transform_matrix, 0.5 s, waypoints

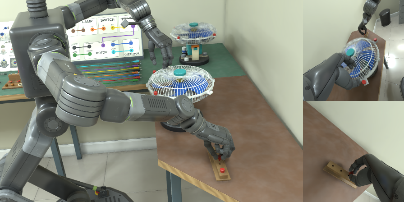R 476 -460 53, 10 -2 -99, 97 -22 10, 6, tips 14 37 124, 24 57 126, 6 58 124, -10 40 61, -21 40 55. L 414 -48 223, 0 0 -100, -53 85 0, 41, tips 15 -19 125, 24 -74 126, 6 -75 125, -10 -40 66, -21 -39 60. Camera 110 -1194 688, 19 86 -47, 96 -26 -7
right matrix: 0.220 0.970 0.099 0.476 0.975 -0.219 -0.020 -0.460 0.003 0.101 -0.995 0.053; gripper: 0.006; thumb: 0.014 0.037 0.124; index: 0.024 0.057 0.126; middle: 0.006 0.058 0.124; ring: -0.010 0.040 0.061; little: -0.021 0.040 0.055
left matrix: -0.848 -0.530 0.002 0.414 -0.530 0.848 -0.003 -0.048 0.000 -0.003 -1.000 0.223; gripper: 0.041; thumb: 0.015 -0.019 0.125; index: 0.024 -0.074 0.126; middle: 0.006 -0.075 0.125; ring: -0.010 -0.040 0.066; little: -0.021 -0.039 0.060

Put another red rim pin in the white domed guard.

right matrix: 0.076 0.992 0.101 0.495 0.997 -0.076 -0.004 -0.390 0.004 0.101 -0.995 0.136; gripper: 0.000; thumb: 0.017 0.044 0.122; index: 0.023 0.050 0.123; middle: 0.006 0.056 0.123; ring: -0.010 0.041 0.057; little: -0.021 0.041 0.052
left matrix: -0.848 -0.530 0.002 0.414 -0.530 0.848 -0.003 -0.047 0.000 -0.004 -1.000 0.223; index: 0.024 -0.075 0.126
